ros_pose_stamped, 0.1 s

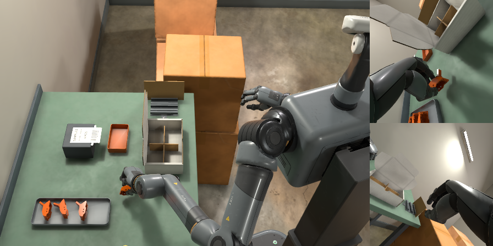R 420 37 204, 53 43 -74, 42 62 66, 14, tips 17 31 124, 25 62 124, 6 62 124, -13 40 67. L 297 550 66, 12 42 -90, -99 16 -6, 18, tips 17 -30 123, 25 -66 124, 6 -64 125, -14 -43 56. Base. Camera -468 655 1332, 60 -24 -77, -35 -94 3
right_pose: {position: {x: 0.4204, y: 0.0365, z: 0.2042}, orientation: {x: 0.305, y: 0.880, z: 0.308, w: 0.193}}
right_gripper: {position: 0.0145}
right_thumb: {thumb_x: 0.0169, thumb_y: 0.0311, thumb_z: 0.1236}
right_index: {index_x: 0.0249, index_y: 0.0623, index_z: 0.1244}
right_middle: {middle_x: 0.0056, middle_y: 0.0620, middle_z: 0.1241}
right_ring: {ring_x: -0.0131, ring_y: 0.0403, ring_z: 0.0666}
left_pose: {position: {x: 0.2968, y: 0.5500, z: 0.0662}, orientation: {x: -0.637, y: 0.738, z: 0.122, w: 0.186}}
left_gripper: {position: 0.0183}
left_thumb: {thumb_x: 0.0167, thumb_y: -0.0302, thumb_z: 0.1234}
left_index: {index_x: 0.0253, index_y: -0.0664, index_z: 0.1244}
left_middle: {middle_x: 0.0056, middle_y: -0.0637, middle_z: 0.1249}
left_ring: {ring_x: -0.0135, ring_y: -0.0427, ring_z: 0.0565}
base: {forward: 0.0000, left: 0.0000, turn_left: 0.000}

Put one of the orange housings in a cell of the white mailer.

right_pose: {position: {x: 0.4199, y: 0.0355, z: 0.2046}, orientation: {x: 0.305, y: 0.880, z: 0.309, w: 0.193}}
right_gripper: {position: 0.0144}
right_thumb: {thumb_x: 0.0170, thumb_y: 0.0312, thumb_z: 0.1236}
right_index: {index_x: 0.0253, index_y: 0.0617, index_z: 0.1244}
right_middle: {middle_x: 0.0056, middle_y: 0.0617, middle_z: 0.1240}
right_ring: {ring_x: -0.0133, ring_y: 0.0400, ring_z: 0.0660}
left_pose: {position: {x: 0.2756, y: 0.5040, z: 0.0812}, orientation: {x: -0.651, y: 0.717, z: 0.166, w: 0.186}}
left_gripper: {position: 0.0039}
left_thumb: {thumb_x: 0.0174, thumb_y: -0.0408, thumb_z: 0.1208}
left_index: {index_x: 0.0253, index_y: -0.0621, index_z: 0.1235}
left_middle: {middle_x: 0.0056, middle_y: -0.0570, middle_z: 0.1222}
left_ring: {ring_x: -0.0134, ring_y: -0.0424, ring_z: 0.0568}
